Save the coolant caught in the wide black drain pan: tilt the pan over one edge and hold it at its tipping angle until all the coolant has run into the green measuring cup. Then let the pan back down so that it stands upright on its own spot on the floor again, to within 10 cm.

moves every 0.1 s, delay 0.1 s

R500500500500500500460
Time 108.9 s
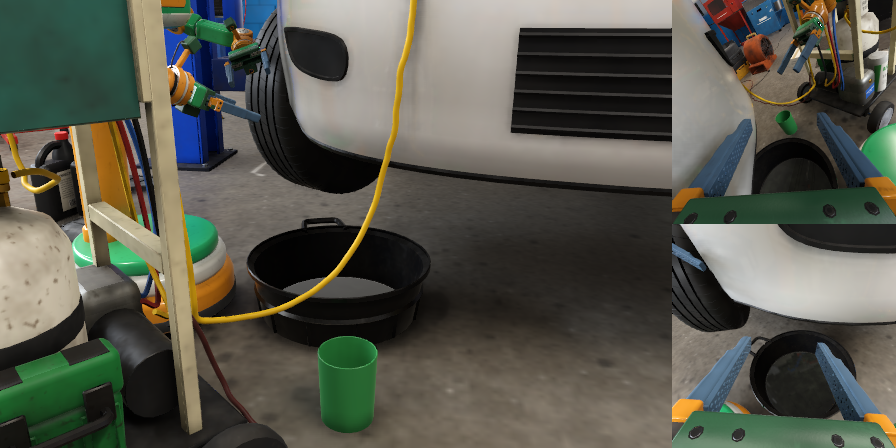C520 R455544547565538566564520426080e367508511 L449534605519531407406534492080e391500674

R497499502500500500460 L499498500499499501500
R493497506500500500460 L499496501499498502500
R486494512500500500460 L498490503497495503500
R479492518500500500468 L497484504495493505500
R479492518 L496480505493490507500
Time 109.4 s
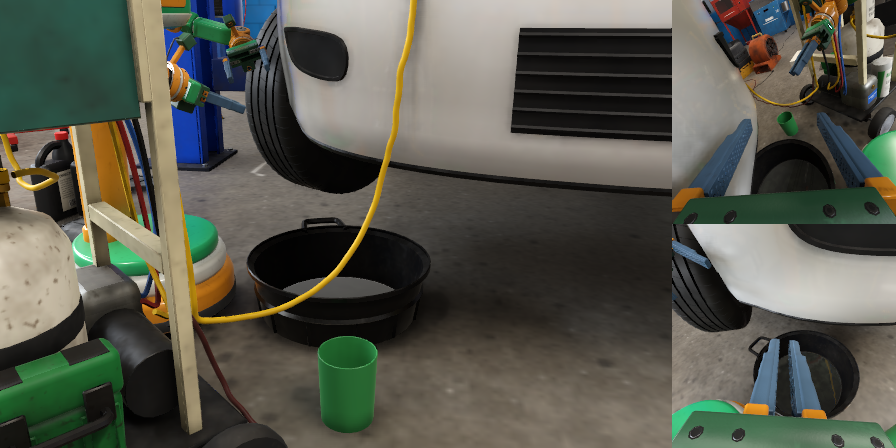C520 R449542552565538566564519426000e362505512 L449529606523529407405528485080e387498674

R484494514 L496477505492488508500
R491496508 L496474506491488509500e472493487
L496474506491488509500e471496482
L496476505491488509500e473496480
L496478504492490508500e476497480
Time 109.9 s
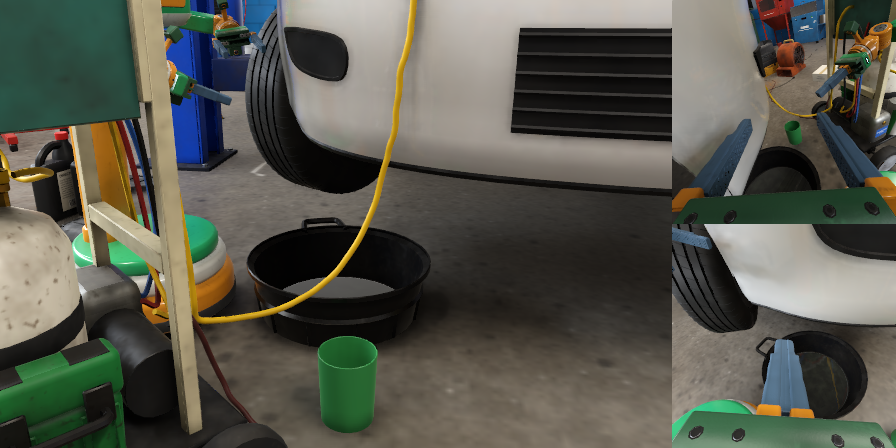C520 R445540555565538566564519426000e358502514 L446517609540521411408509461080e373494667

L497482504493492506500e482498482
L498489503495495504500e489501486
L500494501497497502500
hold
hold
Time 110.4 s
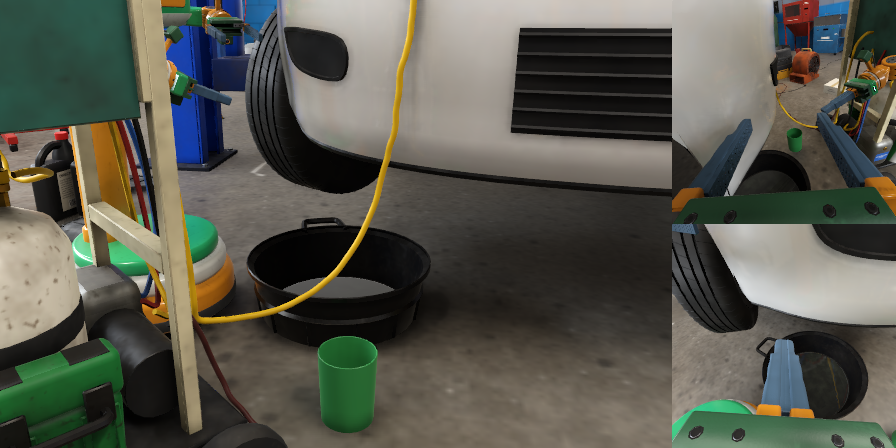C520 R445540555565538566564520426000e358502514 L445511611547518413412500453080e367493661

L500500500
R501499500500501499500
R508496498501503497500
R520489494502507493500e504506502
R532482488502512488500e507508502
R541475482502517485500e509510504
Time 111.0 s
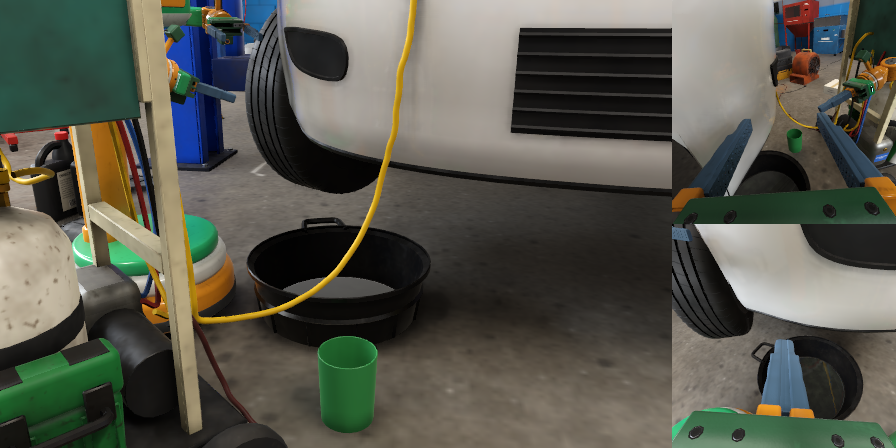C520 R450537554572532562560516422000e359505514 L445511611546518413412500453080e367493661

R548468474503523482500e511514507
R551464465504528482500e514516509
R549465455504532483500e517518511
R544469449504535486500e521518512
R536478446505536492500e524519513
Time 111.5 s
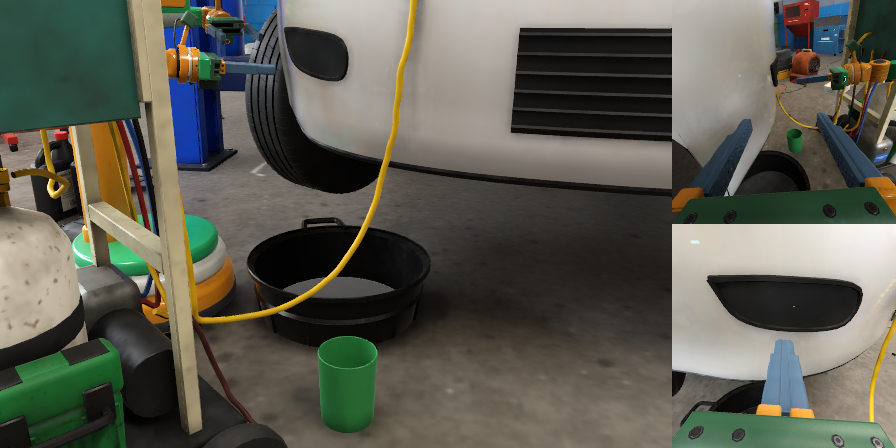C520 R475520536597503523523508403000e368513518 L445511611546518413412500453080e367493661

R528487447506536497500e527518514
R520502453507534505500e529516513
R513512463507531511500
R507522476508526517500
R502528490508519521500e532507511
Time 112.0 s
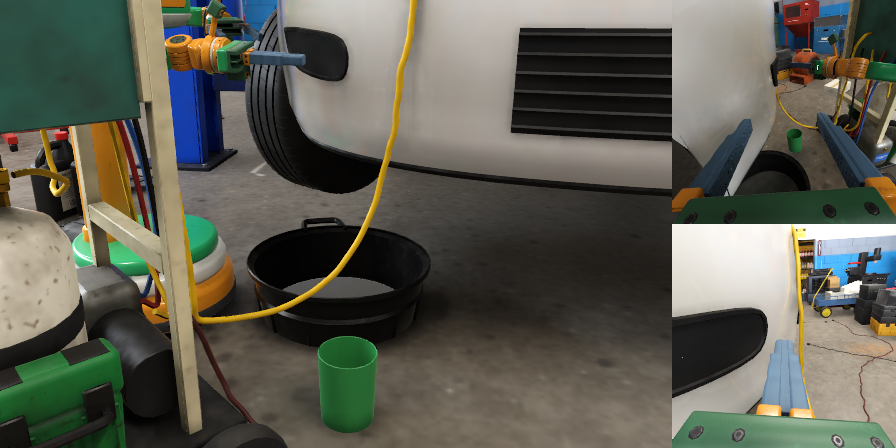C520 R487518512593509464463518409000e384520524 L445511611546518413412500453080e367493661

R498530502507513523500e531504508
R495527510505508524500e529502507
R493523515504504523500e526500507
R492519516503501520500e522499506 L499500500
R492514514502500517500e518499504
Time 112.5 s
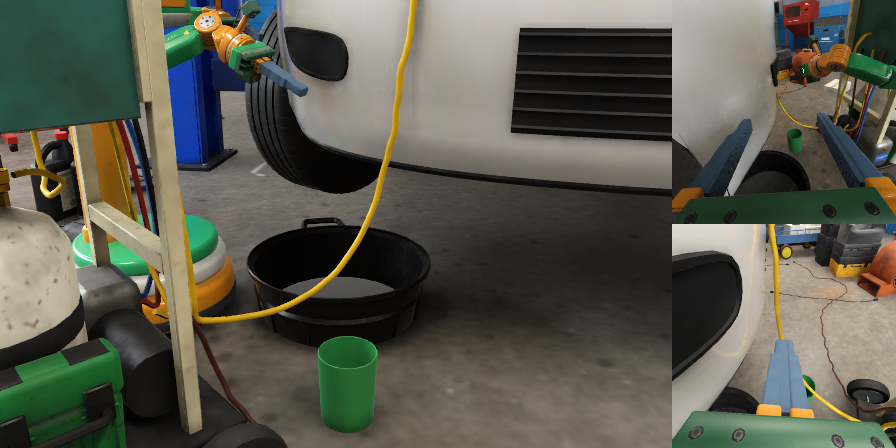C520 R486532515574547452442508419000e398521528 L446511611546518413412500453080e367493661

R494509511501499512500e513499503
R496505507501499507500
R498503503501499503500
hold
hold
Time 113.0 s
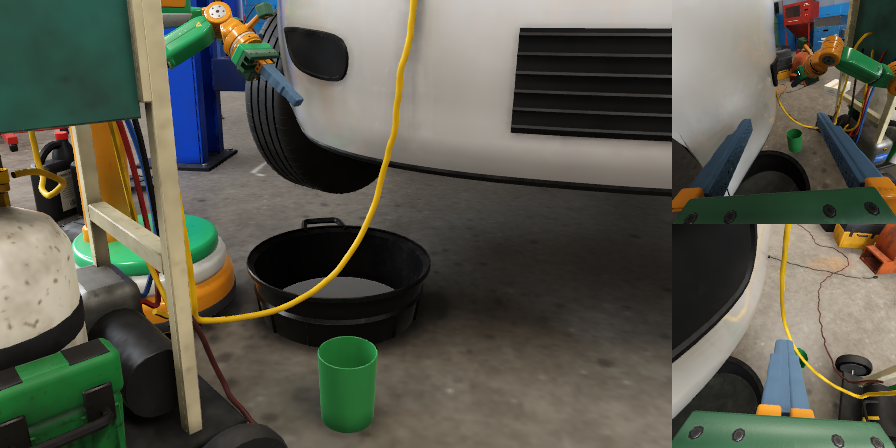C520 R484536520566559454442500418000e402521529 L445511611546518413412500453080e367493661

hold
hold
hold
R499501500 L500501500
R499504500e501504500 L500504500e500505500
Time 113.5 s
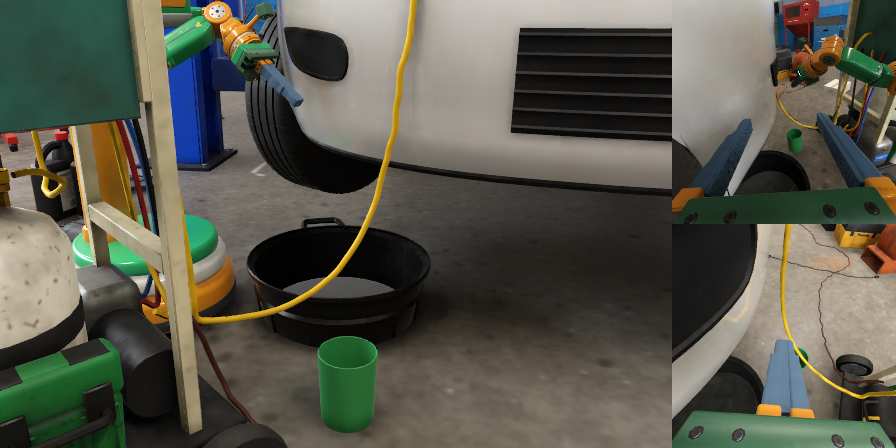C520 R484536520566559454442500418000e401521529 L445511611546518413412500453080e367493661

R500507500e502508500 L499508500e500509499
R500511499e502512500 L499511500e500512500
R500514500e501514500 L500514499e500515500
R499518500e501518500 L500518499e501518500
R499521500e501520500 L500521500e500521500
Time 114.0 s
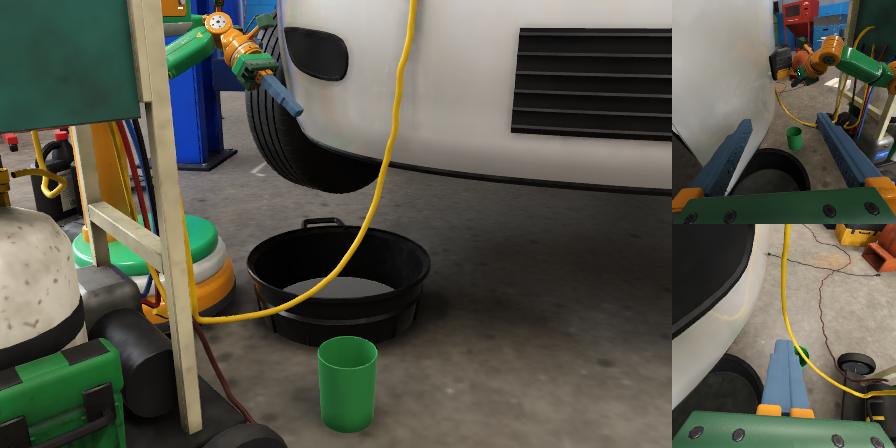C520 R484543520566559454442500418000e402528528 L445518611546518413412500453080e367500661

R500524499e500522500 L500523500e500522500
R500526499e499522501 L500526500e501524499
R500526500e499522501 L499526500e501523499
R499524500e500521500 L499524500e500522500
R499522500e501521500 L499522500e500521500
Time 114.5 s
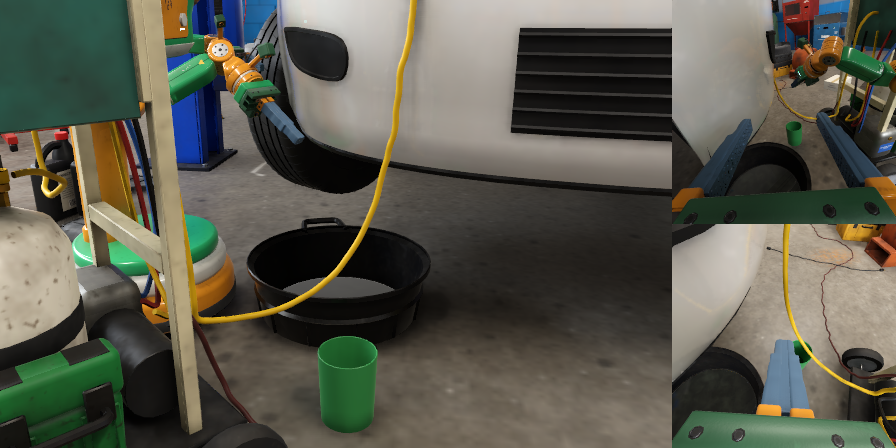C520 R484556520566559454442500418000e401539528 L445531611546517413412500453080e367512661

R500521500e501521500 L500521500e500521500
R500521500e501521501 L500521500e500521500
R499521500e501521500 L500521499e500521500
R499520500e501521500 L499520499e500521501
R500521499e501521500 L499521500e500521501
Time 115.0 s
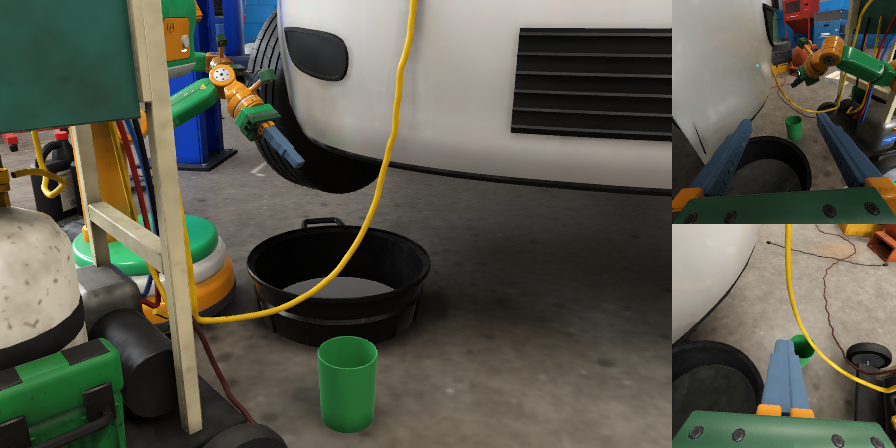C520 R484568520566559454442500418000e401551528 L445543611546518413412500453080e367524661

R500522500e501522501 L500523500e500522500
R500522500e501522501 L500522500e500522500
R500522500e501522500 L500522500e500522500
R500523499e500522500 L499523500e500522500
R499522500e500521500 L500522500e500522500
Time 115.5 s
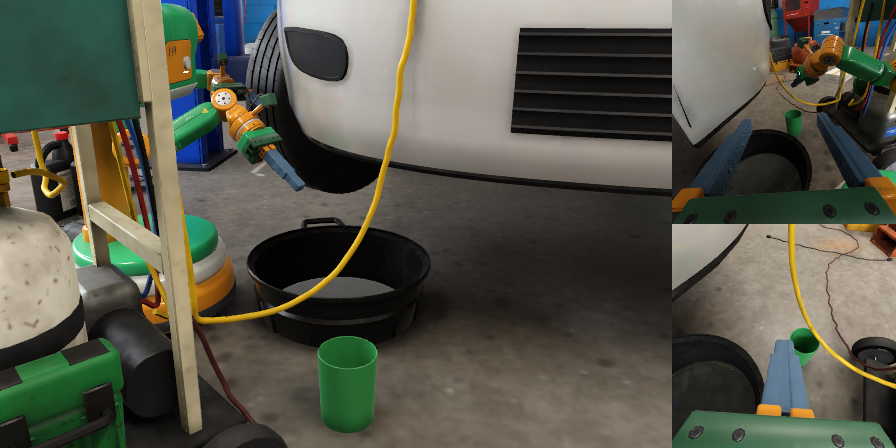C520 R484580520566559454442500418000e401563528 L445555611546518413412500453080e367535661

R499521500e501521500 L500520500e500521500
R500520500e501521500 L500520500e500521500
R500522500e501521501 L499522499e500521500
R500522500e501521501 L499522499e500521500
R499521500e501521500 L500521500e500521500
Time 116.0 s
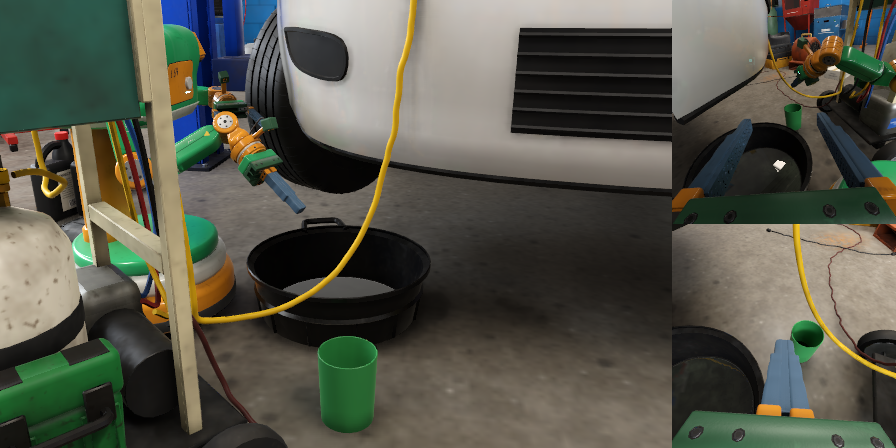C520 R484591520566559454442500418000e401574528 L445566611546518413412500453080e367547661

R499521500e501521500 L500521500e500522500
R500521500e501521500 L500521500e500521500
R500522499e501521501 L500521500e500521500
R500520499e501521501 L499520500e500521501
R499522500e501522500 L499523500e500522500
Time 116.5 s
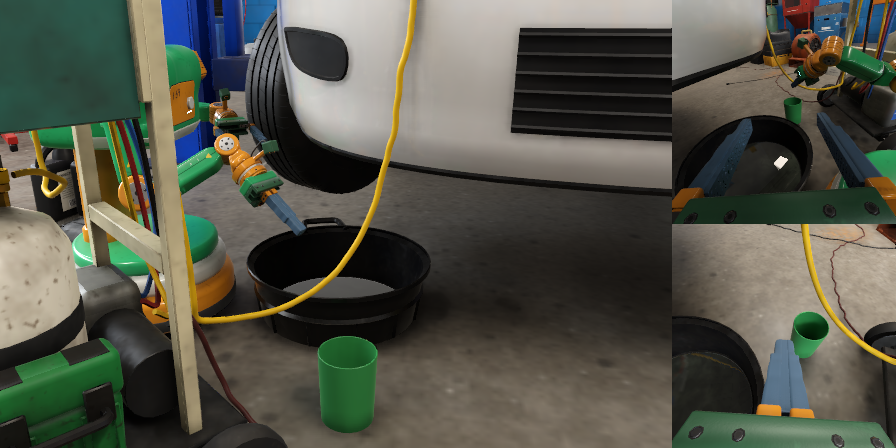C520 R484602520566559454442500418000e401585528 L445577611546518413412500453080e367558661

R500522500e501522500 L500523500e500522500
R500522500e501522501 L500522500e500522500
R500522500e501521501 L500521500e500522500
R499521500e501521500 L500521500e500521500
R500521500e501521500 L500521500e500521500
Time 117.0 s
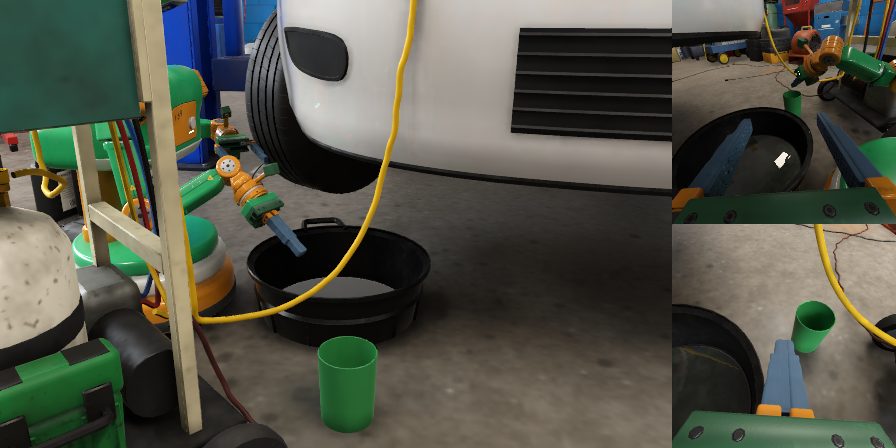C520 R484614520566559454442500418000e401597528 L445589611546518413412500453080e367570661

R500521500e501521500 L499521500e500521500
R500522500e501521500 L500521500e500521500
R499522500e500521500 L500522500e500521500
R500521500e500521501 L500521499e500521500
R500519500e501521501 L500520499e500520500
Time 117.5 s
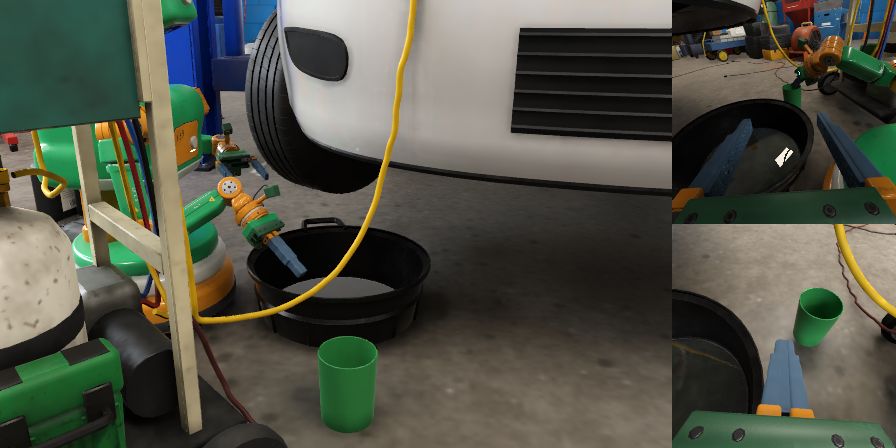C520 R484625520566559454442500418000e401608528 L445600611546518413412500453080e367581661

R500517500e503521500 L500517500e500519501
R500514500e503519500 L499513500e499517501
R500510500e502513500 L499510500e500512501
R500506500e501507500 L500507500e500507500
hold
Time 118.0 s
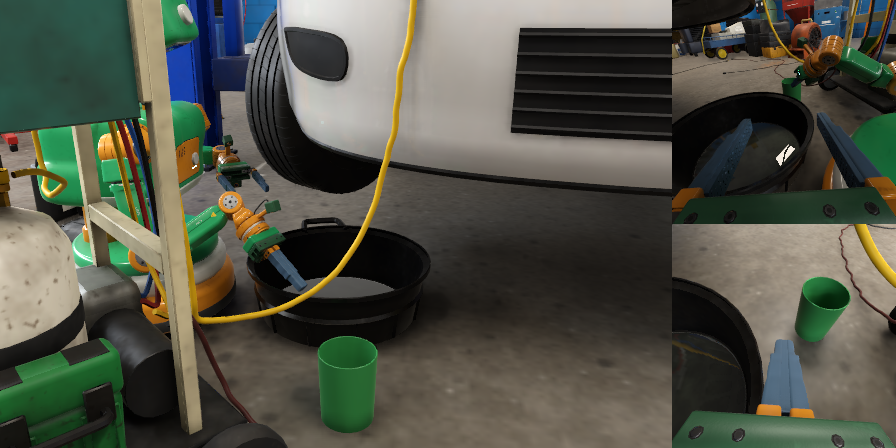C520 R484632520566559454442500418000e402617528 L445607611546518413412500453080e367589661

R499502499
hold
R500501500
hold
hold
R505502499500499501500
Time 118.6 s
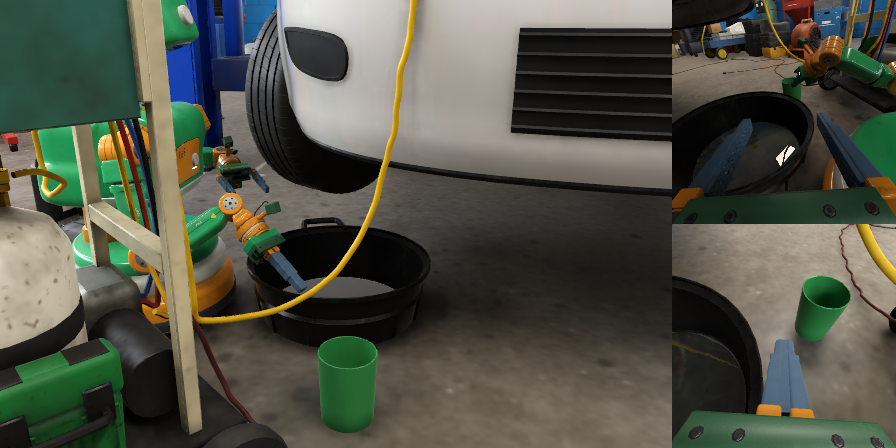C520 R484632520566559454442500418000e402617528 L445607611546518413412500453080e367589661

R513505497501497501500
R527510494501494502500
R538513492501492503500
R543516491502490503500
R543517491502490502500
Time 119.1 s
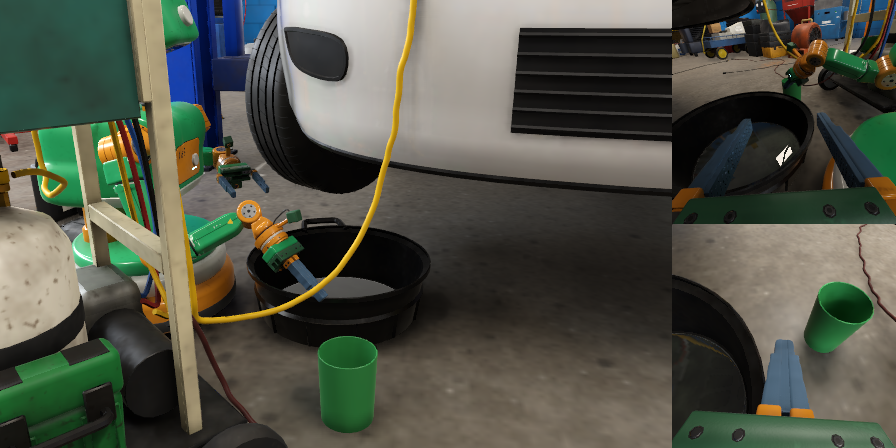C520 R499638516567563462452499412000e412613525 L445607611546518413412500453080e367589661

R533519495502493501500
R521521501501496500500
R509516510500497499500
R502509518500497499500
R497504522
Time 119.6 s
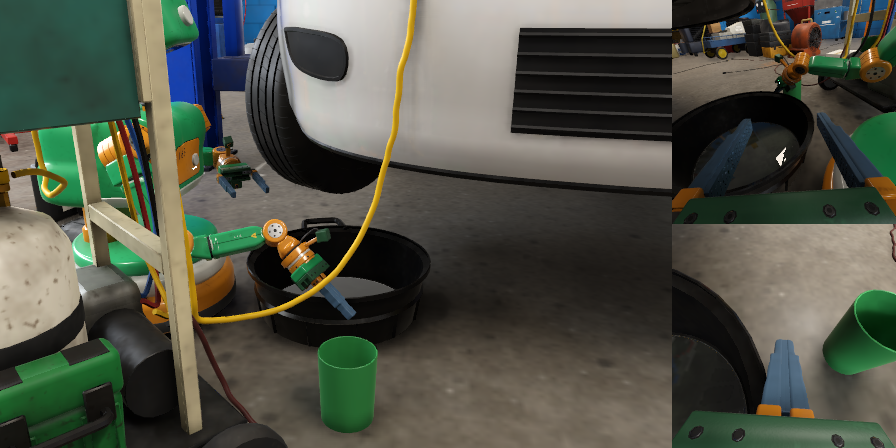C520 R509646519569564468459499409000e418610527 L445607611546518413412500453080e367589661

R495502525501498499500
R495502526500497500500
R495501524e497505513
R495501522500498500500e497504513
R496501518
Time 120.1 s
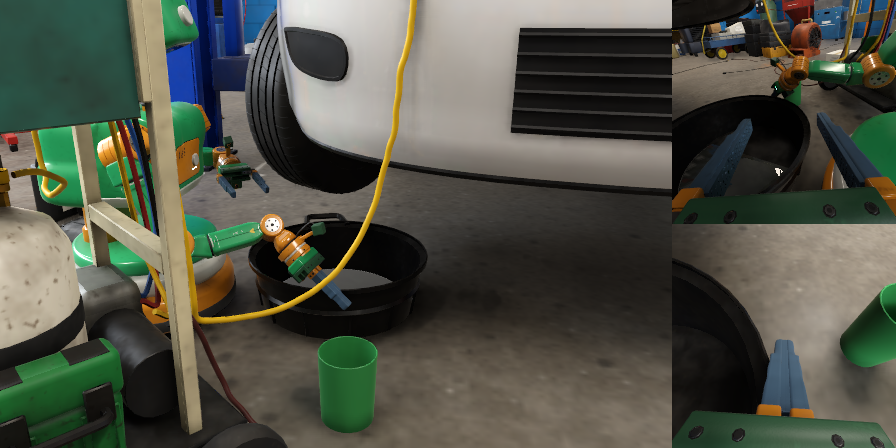C520 R507647531571564471462500408000e416612533 L445607611546518413412500453080e367589661

R499498509
R500495500500500499500
R502489491499501498500
R502485486499502498500
R502486488499502498500
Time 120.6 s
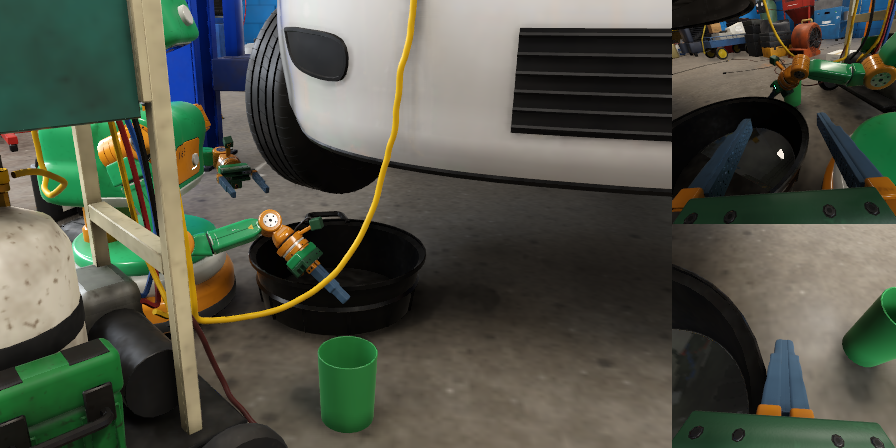C520 R507643530572563470461500408000e416612532 L445607611546518413412500453080e367589661

R502490492
R501495496500501499500
R500498498
hold
hold
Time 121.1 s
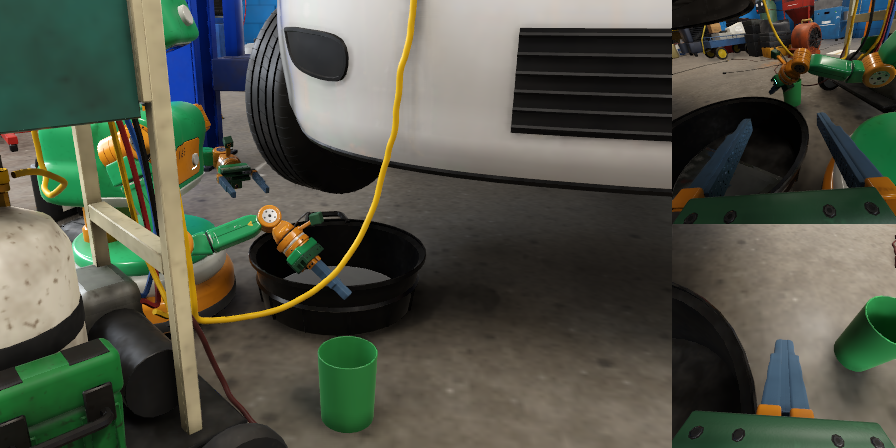C520 R507640528572562468460500408000e417612531 L445607611546518413412500453080e367589661

hold
R504498493499501500500
R512496476498503499500e508496500
R519494454498505498500e512493500
R521493440498507498500e516489498
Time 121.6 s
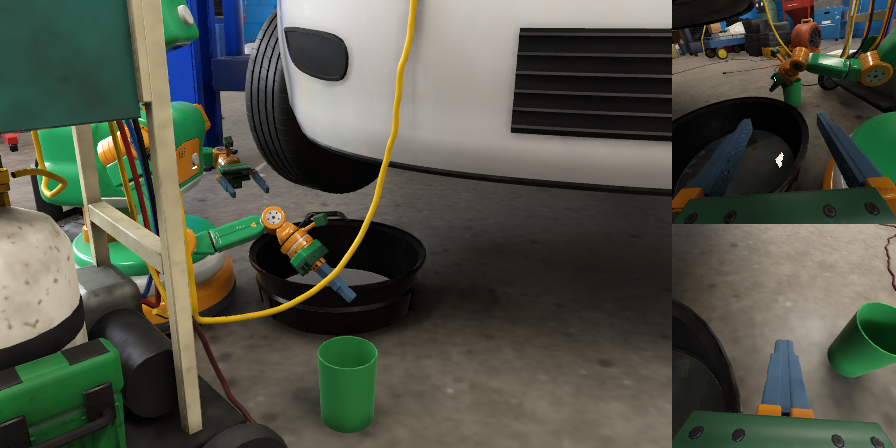C520 R512639517571560464456499410000e420610531 L445607611546518413412500453080e367589661

R518494438499507498500e518487496
R512497449500505498500e515488497
R506499466501504498500e510491499
R502499484e505496500
hold
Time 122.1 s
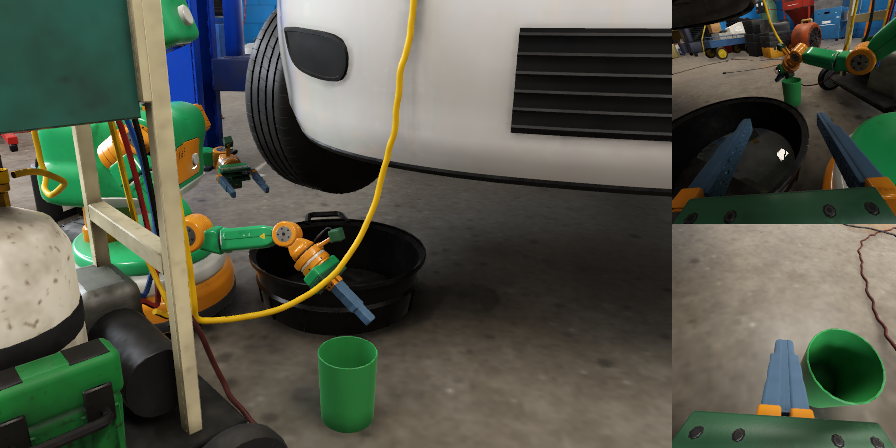C520 R518638495569559459449500414000e426604529 L445607611546518413412500453080e367589661

hold
R500500500
R500500500500500500534
R500500498
R499501494
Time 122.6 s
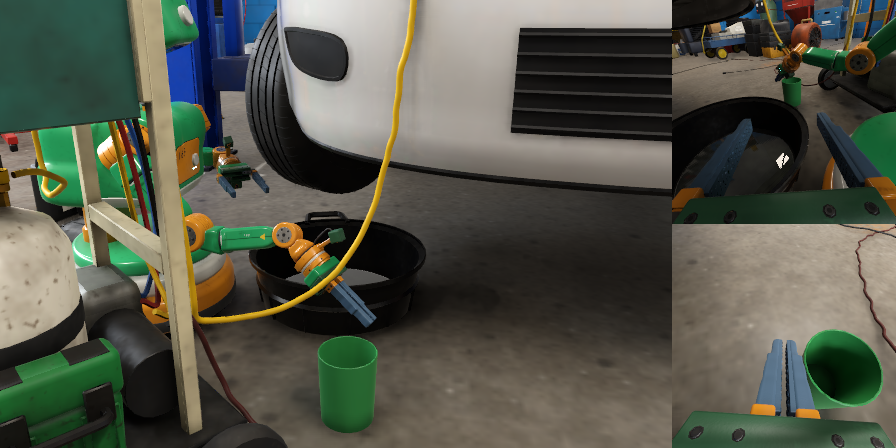C520 R518638495569559459449500414026e426604529 L445607611546518413412500453080e367589661

R498503488
R497505483
R497507482
R497511486e499496489
R498515490
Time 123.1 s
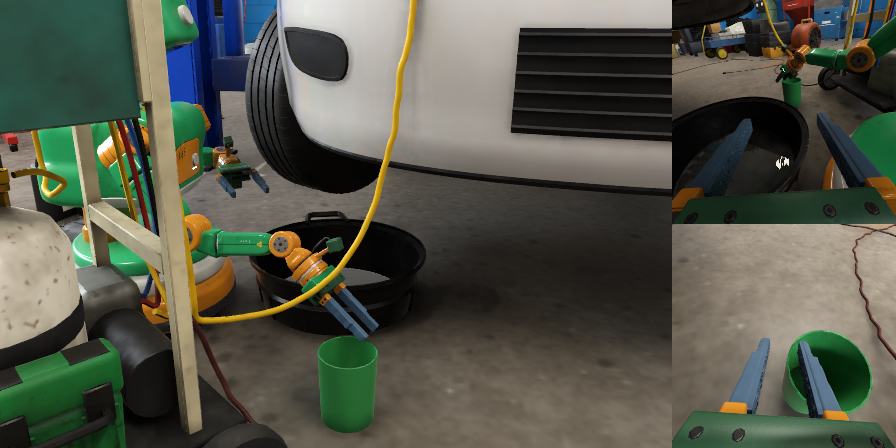C520 R517641487569559459449500414034e426603525 L445607611546518413412500453080e367589661

R499519494
R500518497
R500514499
R500507500
hold
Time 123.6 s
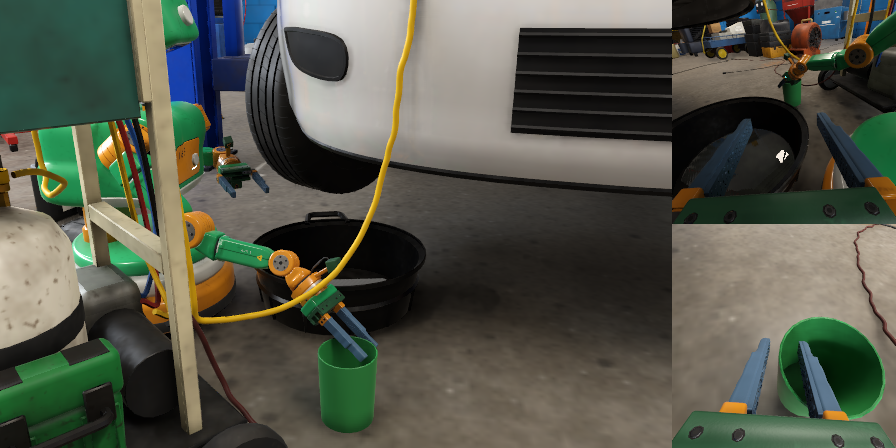C520 R517649486570559459449500414034e428601524 L445607611546518413412500453080e367589661

hold
R500500500500500500466
hold
hold
hold
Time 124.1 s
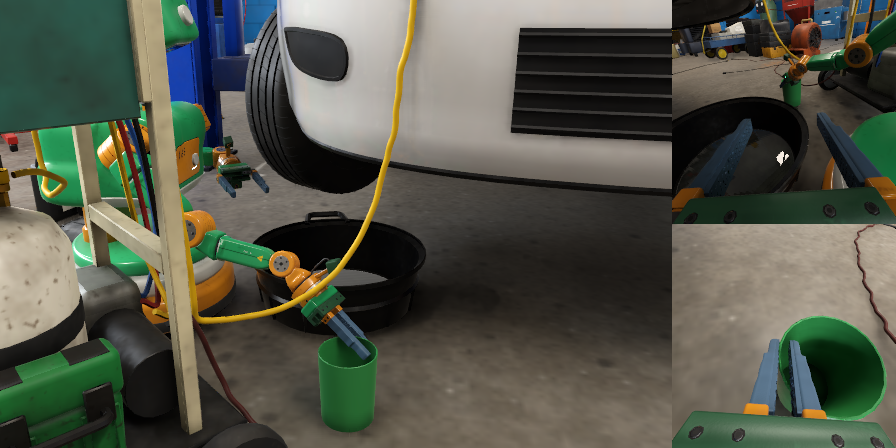C520 R517649486569559459449500414011e428601525 L445607611546518413412500453080e367589661

hold
hold
R500497502
R499493504
R499488507
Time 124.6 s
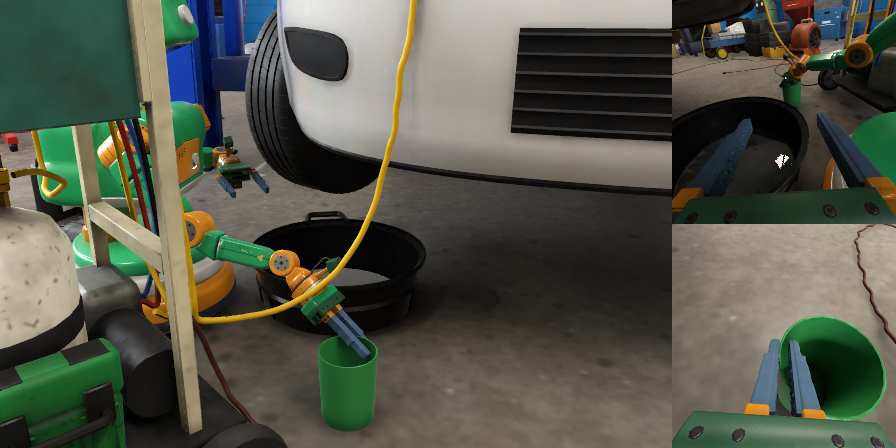C520 R517648487569559459449500414010e427602525 L445607611546518413412500453080e367589661

R500485509
R500486509
R500490506
hold
hold
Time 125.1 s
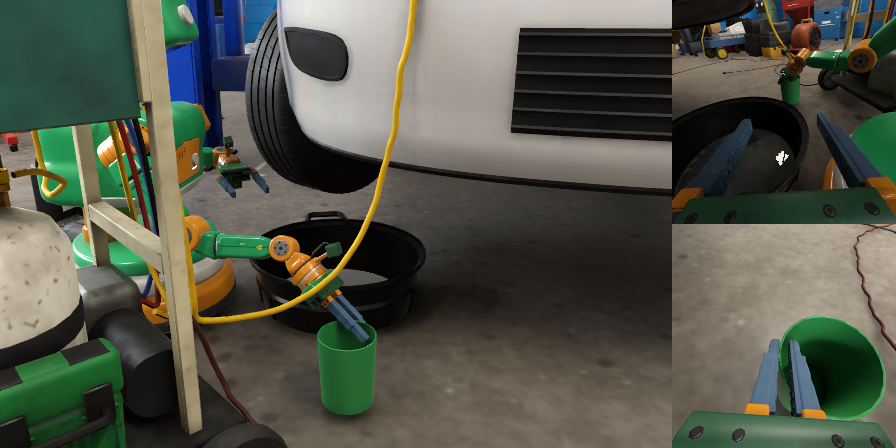C520 R516643490569559459449500414010e425604525 L445607611546518413412500453080e367589661

R500499500
hold
hold
R499499503499500500500
R497499511498499500500
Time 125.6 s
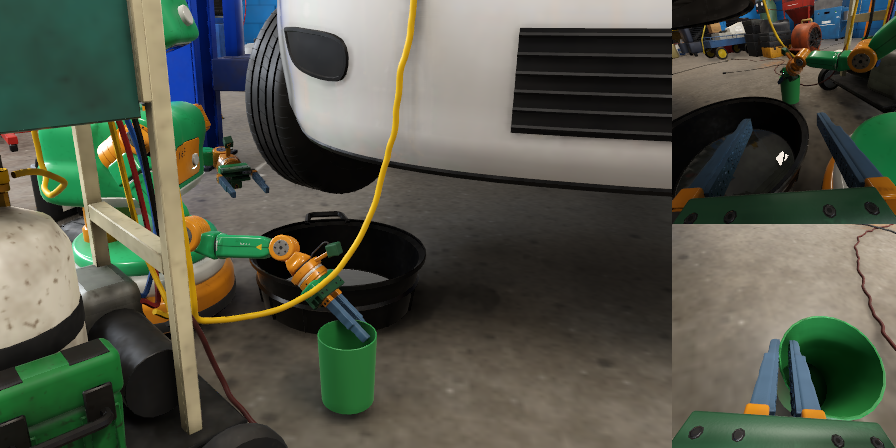C520 R516642490569559458449500414010e425604526 L445607611546518413412500453080e367589661

R493499524497496500500e487511502
R489501538497494500500e481515500
R484504551499493500500e478516501
R480507557501492500500e478514501
R479508555503492500500e480511501
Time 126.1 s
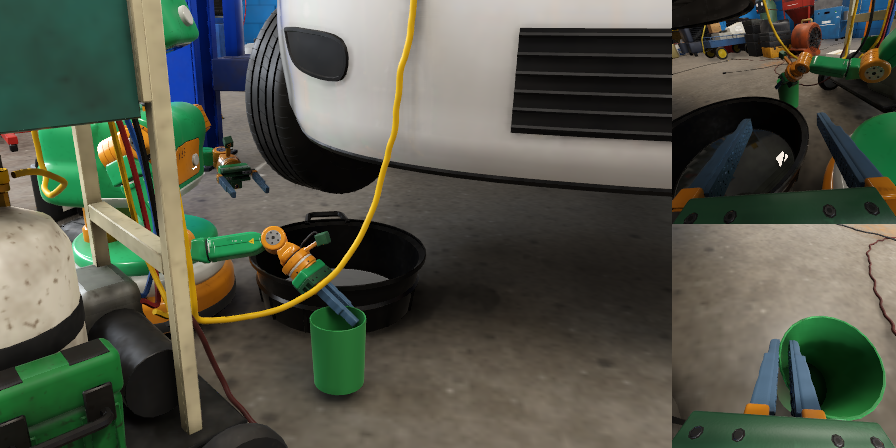C520 R510643512573557463457497410010e415611527 L445607611546518413412500453080e367589661

R482507542503494501500e485507501
R490504523503496501500
hold
R499500501
hold
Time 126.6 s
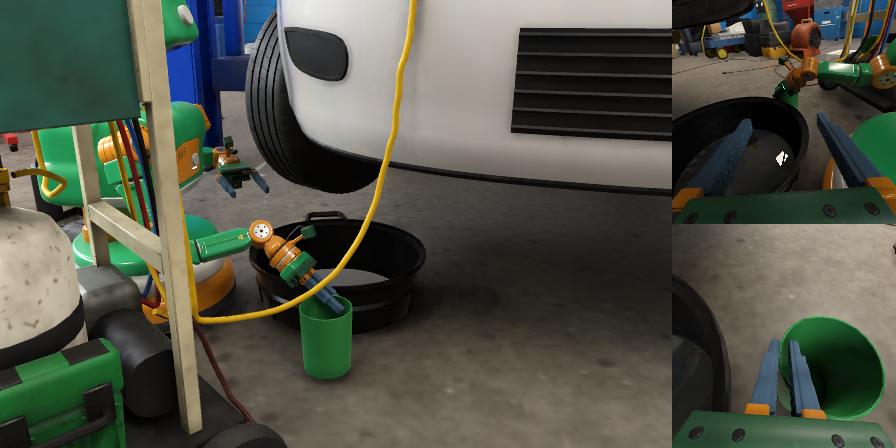C520 R505645523575559470463500407010e411613527 L445607611546518413412500453080e367589661

hold
R500503501
R499507502
R499508502
R499507502
R499504501
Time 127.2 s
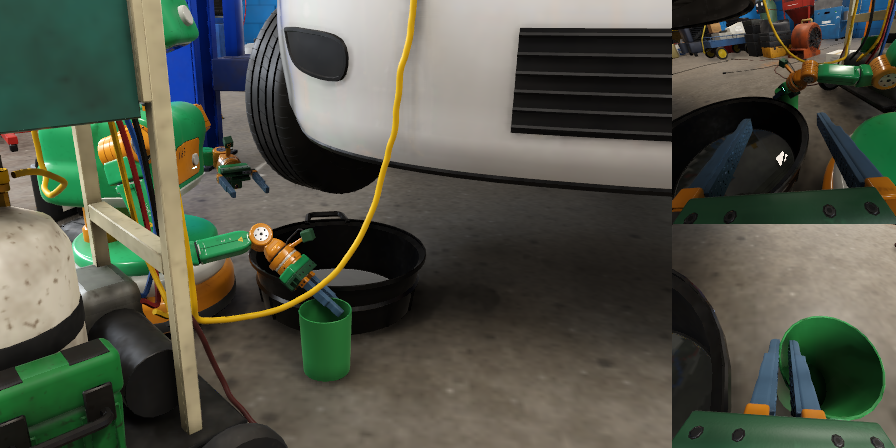C520 R505648524575559470463500407010e411614528 L445607611546518413412500453080e367589661

hold
hold
hold
R500500500500500500520
hold
hold
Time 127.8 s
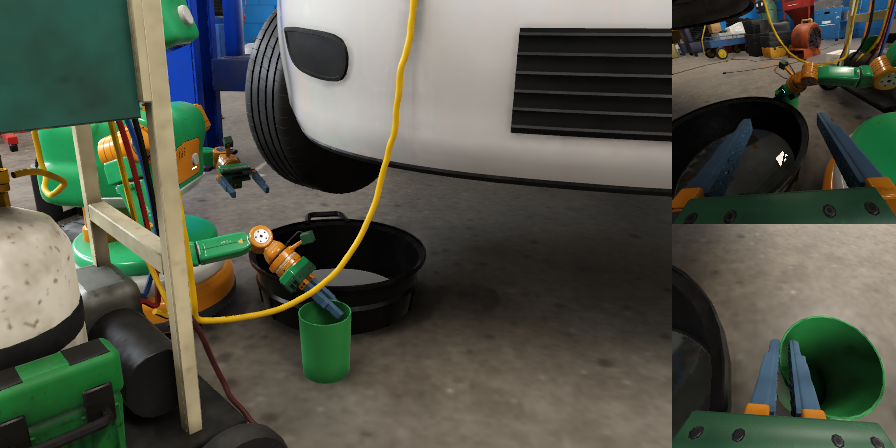C520 R504649524575559470463500407021e411614528 L445607611546518413412500453080e367589661

hold
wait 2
R500499500 L500498500
R500494500e500494500 L500494500e500494500
R500487500e500487500 L499487500e500487500
R500480500e500481500 L499481500e500481500
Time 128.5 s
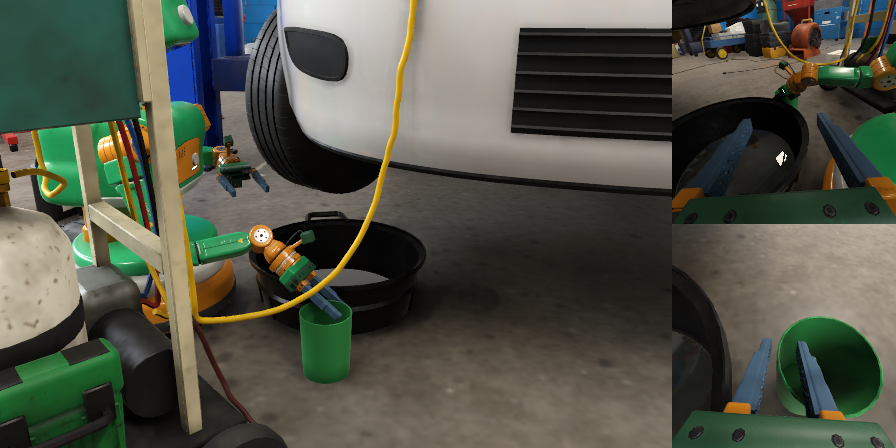C520 R504647524575559470463500407030e411611528 L446605611546518413412500453080e367586661

R500475500e500479499 L500476500e500478500
R500474500e500478499 L500474500e500477501
R500477500e500479500 L499476499e500478500
R500479499e500479500 L499479499e500480499
R500480500e500479500 L500480500e500480500
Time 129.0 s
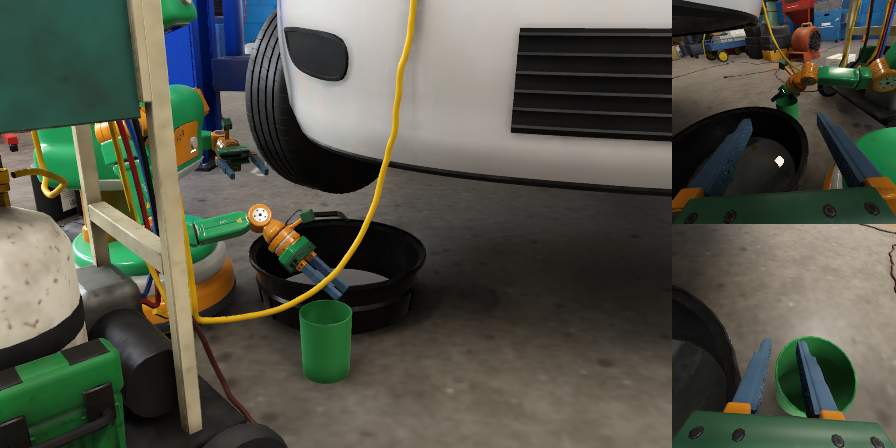C520 R504634524575559470463500407030e411600528 L445593611546518413412500453080e367575661

R500480500e500479500 L500480500e501480500
R499479500e500479500 L500479500e500479500
R499478500e500479500 L499478500e500479500
R500479500e500479500 L499479500e500479500
R500480500e500479501 L500480500e500480500
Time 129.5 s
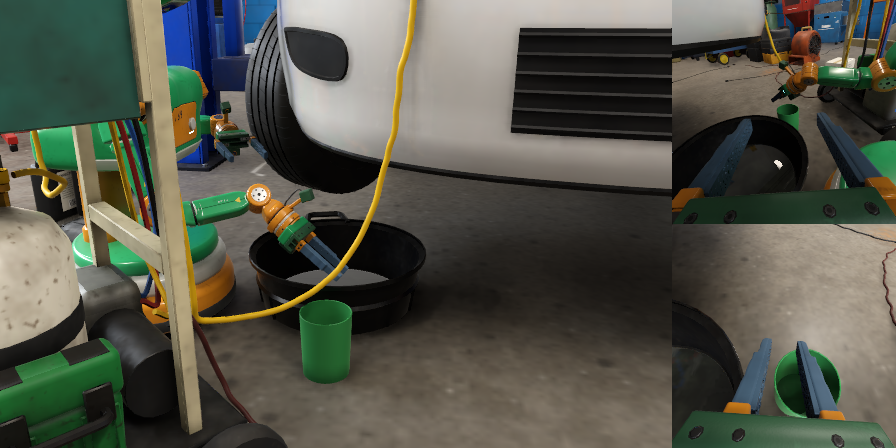C520 R504623524575559470463500407030e411589528 L445581611546518413412500453080e367563661

R500479500e500479500 L500480500e501480500
R500479500e500479500 L500479500e500479500
R500482500e500479501 L499482500e500480499
R499489500e499483502 L499489500e501485499
R499495500e499491501
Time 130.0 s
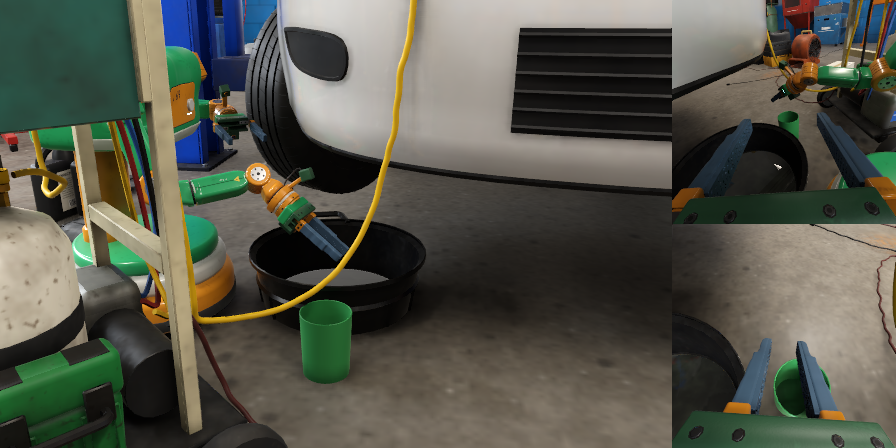C520 R504613524575559470463500407030e411578528 L445571611546518413412500453080e367553661

L500499500
hold
hold
hold
R497503503500501500526
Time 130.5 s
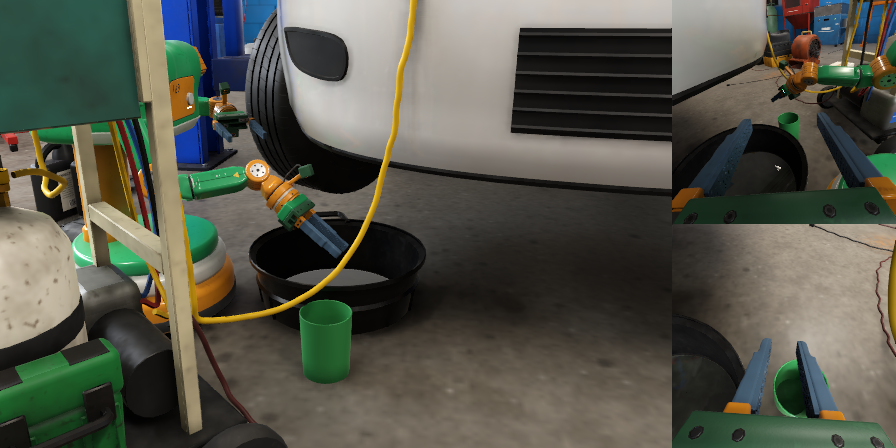C520 R504612524575559470463500407030e411578528 L445571611546518413412500453080e367553661

R492507507
R484513514501502502500
R477519522501503503500
R472525527502504503500
R468529530502505503500
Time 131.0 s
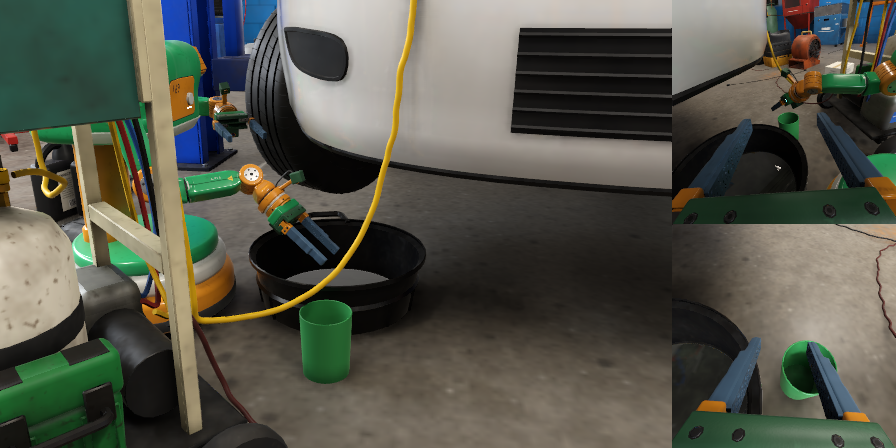C520 R495621533571562467458500409056e405581534 L445571611546518413412500453080e367553661

R466530532502505504500
R467529532502504504500
R470528528502504504500
R476525522502504503500
R486523514
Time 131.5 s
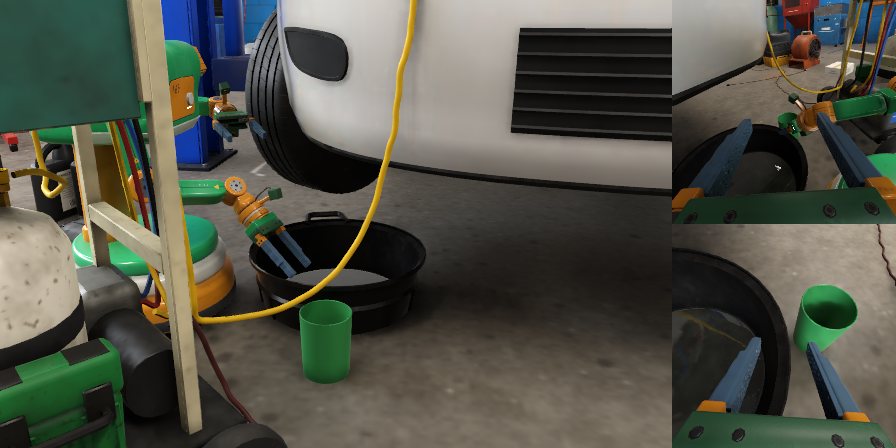C520 R479636548565567463451500413056e398582546 L445571611546518413412500453080e367553661

R496524506501501502500
R503525499
R507524496
R507520495500500500500
R505514496
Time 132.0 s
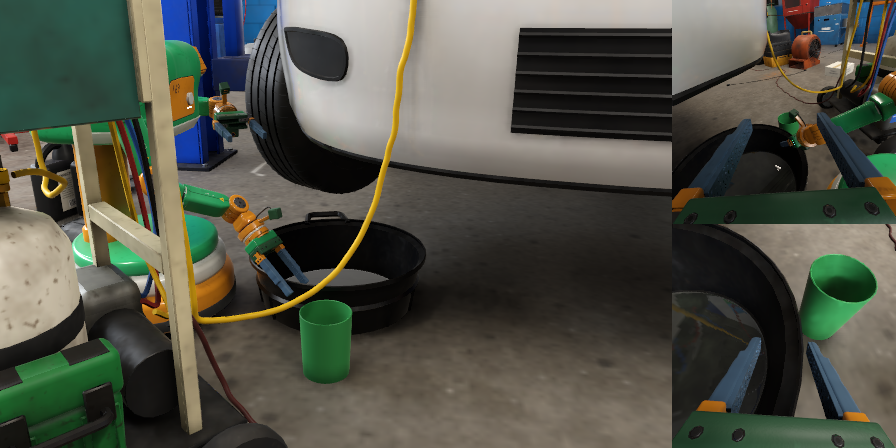C520 R480648549563568463450500414056e405581549 L445571611546518413412500453080e367553661

R502507498
R501502500
hold
hold
R500500500500500500460
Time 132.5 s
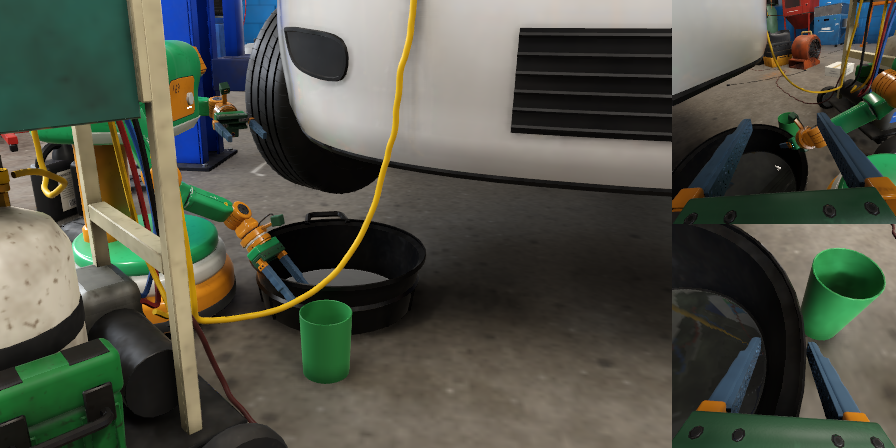C520 R481650548563568463450500413056e407580550 L445571611546518413412500453080e367553661

R500500500500500500460
R500500500500500500460
R500500500500500500471
hold
hold
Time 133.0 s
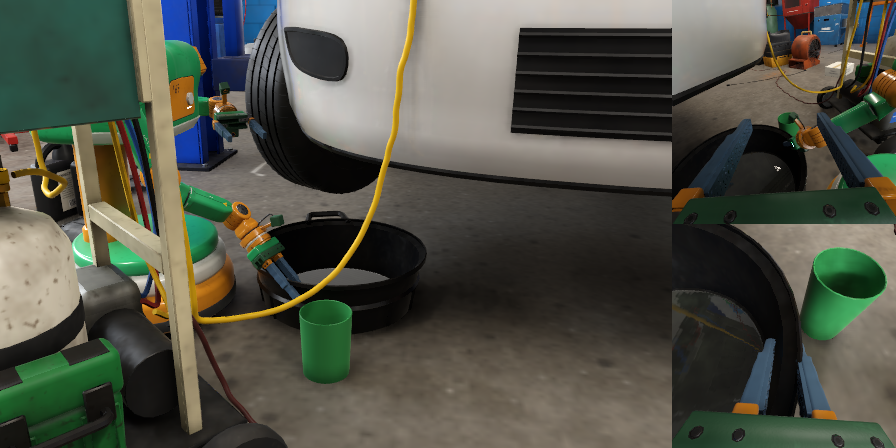C520 R481650548564568465450502413022e406580549 L445571611546518413412500453080e367553661

hold
hold
R499499499 L500498499
R499495499e502494504 L500494499e500495500
R500488498e503487504 L500489500e500489500
